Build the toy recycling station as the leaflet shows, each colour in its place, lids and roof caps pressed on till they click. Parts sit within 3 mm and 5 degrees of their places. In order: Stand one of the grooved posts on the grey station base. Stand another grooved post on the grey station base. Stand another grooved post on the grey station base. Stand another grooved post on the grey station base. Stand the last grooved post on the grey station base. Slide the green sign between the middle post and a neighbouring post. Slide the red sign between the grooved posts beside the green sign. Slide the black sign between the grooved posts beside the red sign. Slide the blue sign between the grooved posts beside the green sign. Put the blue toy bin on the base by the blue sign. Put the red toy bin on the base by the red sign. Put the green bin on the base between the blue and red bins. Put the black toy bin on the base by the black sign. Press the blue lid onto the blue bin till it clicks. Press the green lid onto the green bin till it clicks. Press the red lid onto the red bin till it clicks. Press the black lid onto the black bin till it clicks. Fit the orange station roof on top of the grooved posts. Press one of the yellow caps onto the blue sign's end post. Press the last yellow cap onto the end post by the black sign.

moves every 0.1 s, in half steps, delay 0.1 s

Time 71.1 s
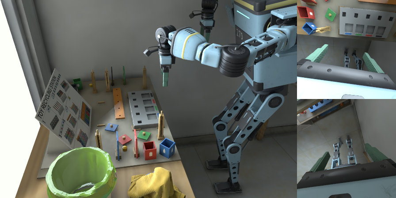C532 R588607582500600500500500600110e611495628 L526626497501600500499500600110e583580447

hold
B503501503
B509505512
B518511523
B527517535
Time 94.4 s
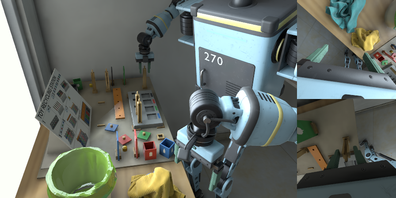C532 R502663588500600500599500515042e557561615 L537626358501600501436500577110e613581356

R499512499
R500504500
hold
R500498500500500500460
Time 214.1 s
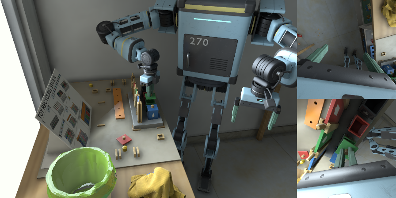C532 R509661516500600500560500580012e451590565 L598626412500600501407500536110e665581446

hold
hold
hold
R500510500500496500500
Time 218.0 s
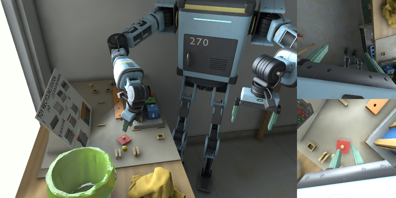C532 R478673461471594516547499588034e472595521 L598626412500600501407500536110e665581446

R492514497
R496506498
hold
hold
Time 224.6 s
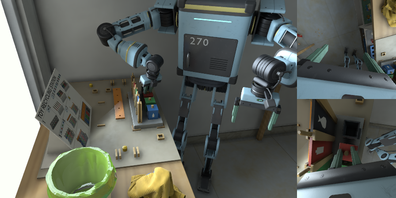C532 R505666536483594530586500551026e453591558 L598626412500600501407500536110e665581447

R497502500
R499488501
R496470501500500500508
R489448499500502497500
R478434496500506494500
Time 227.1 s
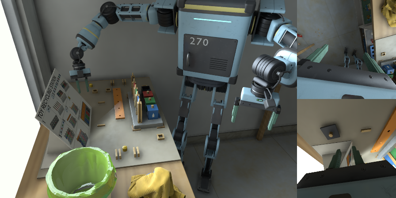C532 R413668538515589456596498529034e453572601 L597626412500600501407500536110e665581447

R446526509479504498500
R466522504487504498500
R484516501494502500500
R494510500
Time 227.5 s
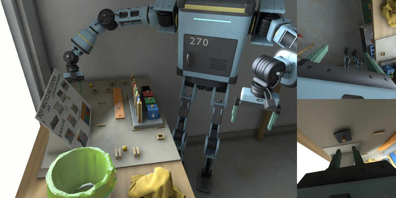C532 R403673540516582445596499526034e451580591 L597626412500600501407500536110e665581447

hold
hold
hold
hold
R501512499500498500500e499502484
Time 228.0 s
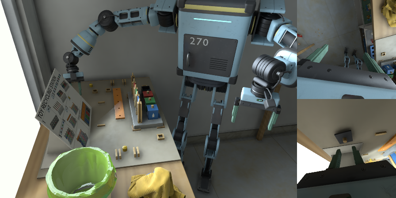C532 R403674539515582445596500526034e451581590 L597626412500600501407500536110e665581447

R503524497
R500534494499496501500
R501540499
R501534499500498500500
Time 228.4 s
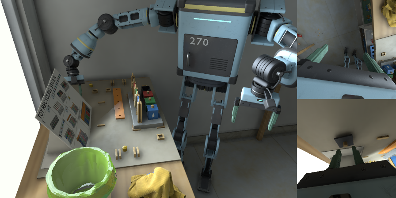C532 R403681539516582444596500529034e451586584 L597626412500600501407500536110e665581447

R500524500
hold
hold
hold
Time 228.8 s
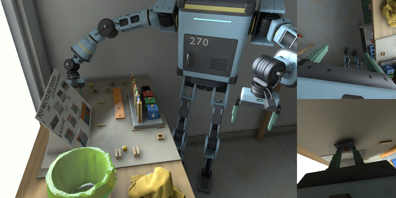C532 R403684539517582445596500529034e451589582 L597626412500600501407500536110e665581447

R500502500500500500466
hold
hold
hold
hold
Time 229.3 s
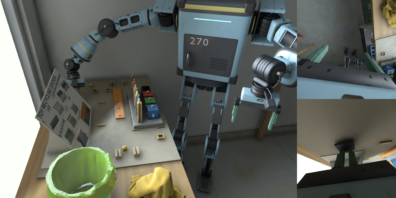C532 R403684539517582445596500529012e451589582 L598626412500600501407500536110e665581447

hold
R501484501
R503466503501498501500
R510444505505490506500
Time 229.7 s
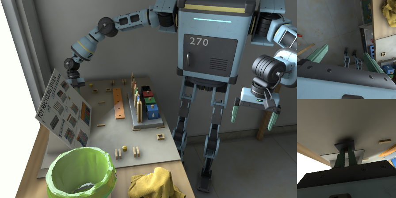C532 R403680539516582445596501529011e450585585 L597626412500600501407500536110e665581447

R520430507510478508500
R531428507514468509500
R541436506516462512500
R545442505518456514500
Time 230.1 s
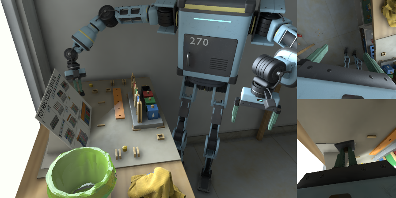C532 R410666540520588457587504550011e452573598 L598626412500600501407500536110e665581447

R550444501518452514500
R554452494518448514500
R560460489516446512500
R563466483514444512500
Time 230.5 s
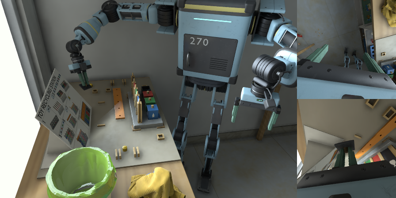C532 R422655539523595478561504579011e454570605 L598626412500600501407500536110e665581447

R568472479512444510500
R572474481511444509500
R574474487510444508500
R577474492510444508500
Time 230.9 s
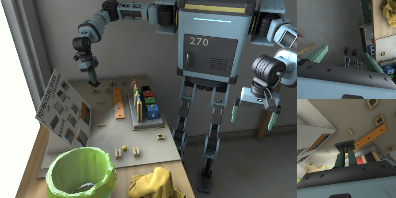C532 R435649536521598493527501596011e454569605 L597626412500600501407500536110e665581447

R577474498508444506500
R576472501510444505500
R576474501510444502500
R576476501510444499500
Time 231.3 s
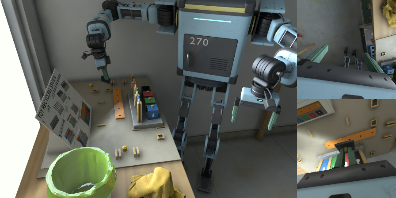C532 R454643535515598510479494597011e454569604 L598626412500600501407500536110e665581447

R575478502511444498500
R576480504511444498500
R578484502512444495500
R579486504515444492500
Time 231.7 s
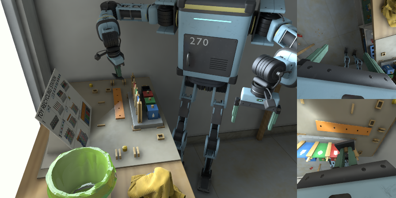C532 R471638536509597523439487578011e451570597 L598626412500600501407500536110e665581447

R580490508516446491500
R580494511517446490500e486508431
R579502515518448487500e489506426
R571512522518448487500
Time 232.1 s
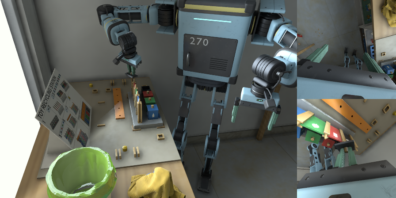C532 R487637538504593537414484549011e449572587 L597626412500600501407500536110e665581447

R559526533519448485500
R550542541518450484500
R540556547519450483500
R529564547516456485500
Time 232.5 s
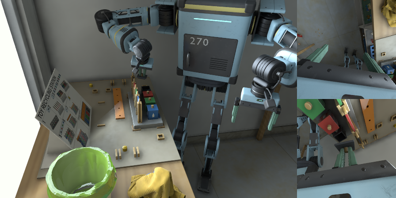C532 R500646547496585552400492504011e449579570 L598626412500600501407500536110e665581447

R519566539513466488500
R511556527508478490500
R504540513503490494500
R500524506501496499500
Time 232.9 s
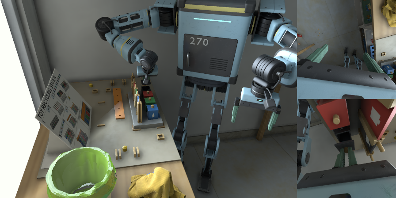C532 R503657553492582556401499486011e450585566 L597626412500600501407500536110e665581447

R500510500
hold
R500500500
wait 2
R500512497
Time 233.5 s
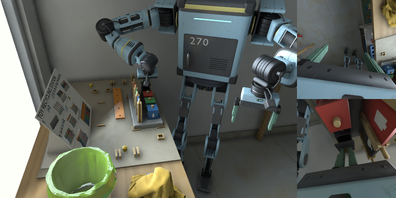C532 R503660553491582557401500485011e450587565 L598626412500600501407500536110e665581447

R500522494
R499522496
R499518499
R500516500e500502492
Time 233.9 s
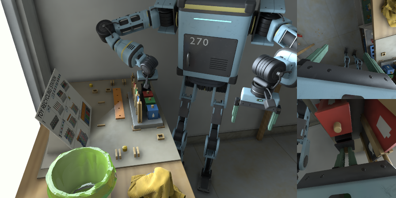C532 R503664553491582557401500485011e451589564 L598626412500600501407500536110e665581447

R500516500
R499514499
R499516499
hold
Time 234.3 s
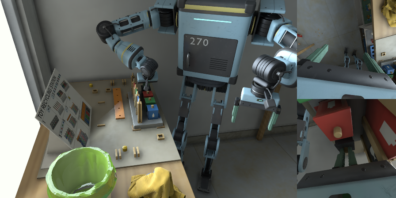C532 R503666553491581557401500485011e451589563 L598626412500600501407500536110e665581446

hold
hold
hold
R500510500
R499506501496500498514
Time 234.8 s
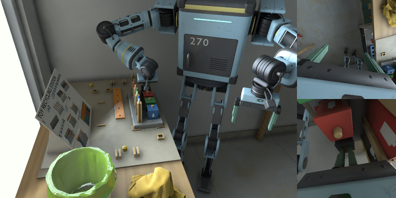C532 R503666553491581558401500485011e451589562 L598627412500600501407500536110e665581446

hold
hold
R501506501
R501502501
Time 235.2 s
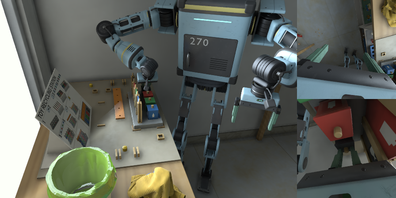C532 R503666553491582557401500485025e451589563 L598626412500600501407500536110e665581446

R499486501
R499468501499502501540
R500448497497508506540
R499438496497516511540
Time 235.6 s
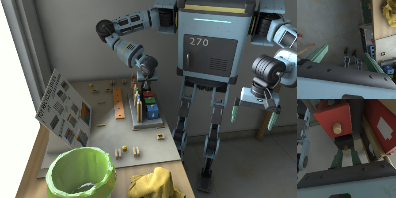C532 R503662553491582556401499486026e451587564 L597626412500600501407500536110e665581446

R493446490494528517527
R489462485490538522500
R485476481489546526500
R483482478487548528500
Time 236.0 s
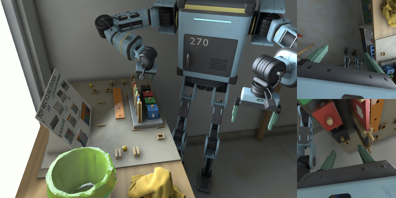C532 R501650550492585552402484511068e449581569 L598626412500600501407500536110e665581446

R477482478486550526500
R471478475485550525500
R467478473485550525500
R466480474485550525500
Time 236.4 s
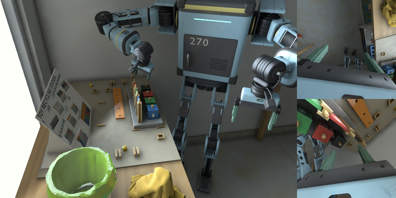C532 R497646545494589546415471545068e449578574 L598626412500600501407500536110e665581446

R464486478483550523500
R463490480483550520500
R461498484485552519500
R462504488485552519500
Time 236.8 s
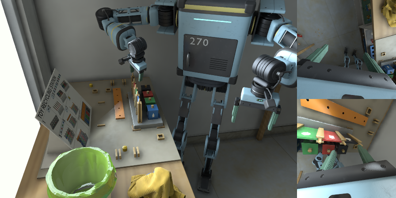C532 R488643540494593536450466580068e449575583 L598626412500600501407500536110e665581446

R464510493486552518500
R466516496487554515500
R469524499487554515500
R470530503487554515500
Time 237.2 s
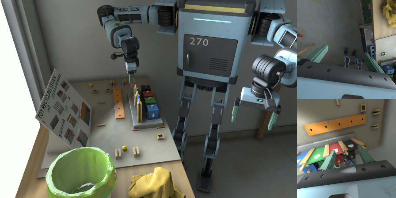C532 R480646539496596528491472595068e450573591 L598626412500600501407500536110e665581446

R473534506488554514500
R474538507487554512500
R474542507488556511500
R477542507488556508500
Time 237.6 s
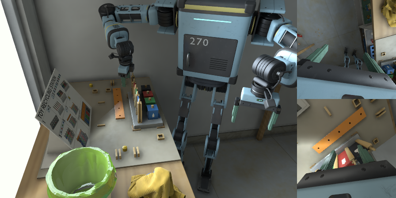C532 R474654540496598521534482592068e451572596 L598626412500600501407500536110e665581446

R476542506487556509500
R477540505488556508500
R478540506488556505500
R478540506488556505500
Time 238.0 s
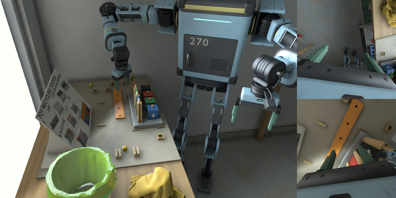C532 R469663541498599513571492570068e452572599 L598626412500600501407500536110e665581446

R477538505487556504500
R477538505489556502500
R480538505490550501500
R486536505492542500500
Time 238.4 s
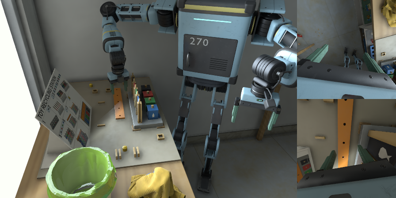C532 R464672542499600505594499534068e453572601 L598626412500600501407500536110e665581446

R490532504494528500500
R494526503497514500500
R497516500499506501500
hold
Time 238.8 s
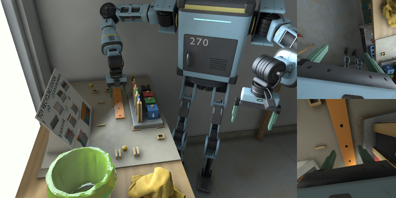C532 R462678543500600502599500516068e452573599 L597626412500600501407500536110e665581446

hold
hold
R500500500
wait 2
R501512499499500499500
R501526499
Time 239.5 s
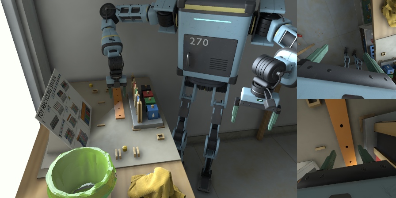C532 R462679543500600501599500516068e452574599 L598626412500600501407500536110e665581446

R501536499499500499500
R501538499
R500532500
R500522500
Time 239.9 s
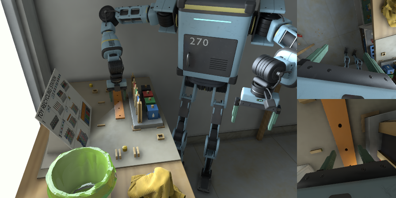C532 R462687542501600501599499516068e451577595 L597626412500600501407500536110e665581446

hold
R500502500
hold
R500500500500500500460
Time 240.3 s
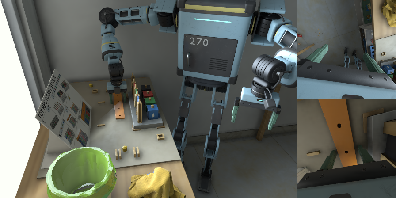C532 R462689542500600501599500516068e451578594 L598626412500600501407500536110e665581446

R500500500500500500460
R500500500500500500460
R500500500500500500460
R500500500500500500490
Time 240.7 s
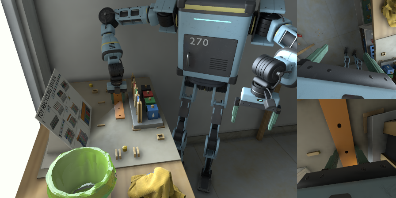C532 R462689542500600501599500516049e451578594 L598626412500600501407500536110e665581446

R500500500500500500490
R500500500500500500490
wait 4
R501488499
R503472497
R509454489
R515438481500502500500
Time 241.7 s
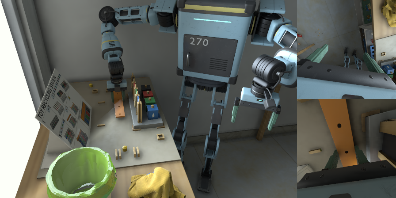C532 R463683541500600500599500516049e452576597 L597626412500600501407500536110e665581446

R520428471
R524420462
R528418456
R529418455
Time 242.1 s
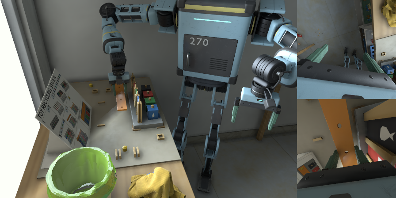C532 R468665534500600500599500515049e452573598 L597626412500600501407500536110e665581446

R529420455
R528424456
R524434462497500500500
R520446468
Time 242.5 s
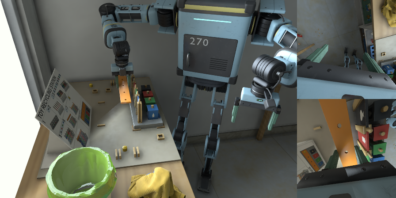C532 R474649524500600500599500515049e451572595 L598626412500600501407500536110e665581446

R514462477
R511476485
R506488492
hold
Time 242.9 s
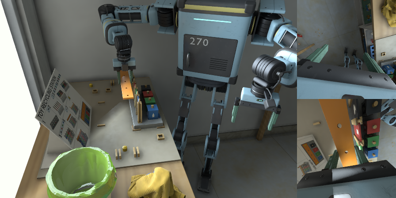C532 R476643521500600499599500515049e450573592 L597626412500600501407500536110e665581446

hold
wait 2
R513500502
R525500504
R541500506
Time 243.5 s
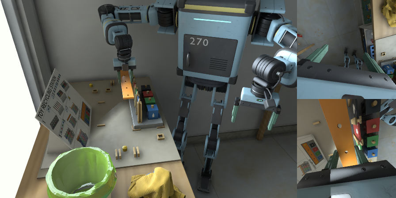C532 R477643521500600499599500515049e450573591 L597626412500600501407500536110e665581446

R553502508
R549508507
R537514505501500499500
R520516504
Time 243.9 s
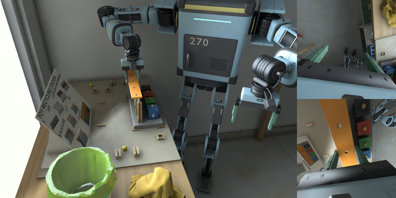C532 R488644522500600499599500515049e449575587 L598626412500600501407500536110e665581446

R507516502e499498493
R500514500
R499510499
R501508501
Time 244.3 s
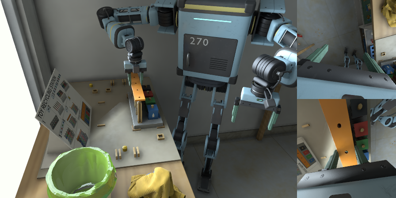C532 R490647522500600499599500515049e449575586 L597626412500600501407500536110e665581447

hold
R500500500
hold
hold
R500506500499500501500
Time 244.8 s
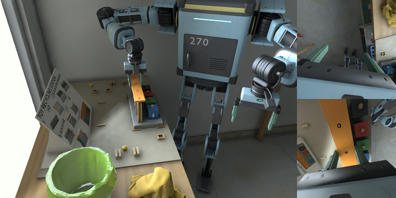C532 R490648523500600500599500515049e449576586 L597626412500600501407500536110e665581447

R500514500
R500516500
R500514500
R500508500
